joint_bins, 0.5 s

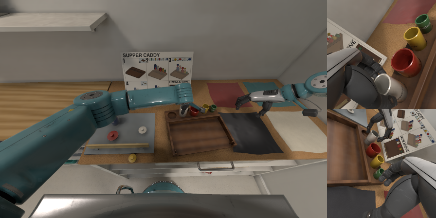R joints 77 81 -80 96 115 -55 -52, 455 -398 944, 0 0 -100, 57 82 0, 68, tips 15 5 124, 21 88 125, 4 88 125. L joints 76 -3 -88 76 36 -72 65, 518 -113 884, 0 3 -100, -94 34 1, 44, tips 15 -16 125, 21 -76 126, 4 -75 126. Torso joints 307. Base. Head 0 52. Camera 143 0 1356, 62 0 -79, 0 -100 0

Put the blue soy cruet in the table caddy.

128 128 128 128 128 128 128 183 128 128 128 128 128 128 128 128 128 129 128 129 129 128 127 128 159 128 131 128 128 123 128 128 123 128 128 128 128 128 128 128
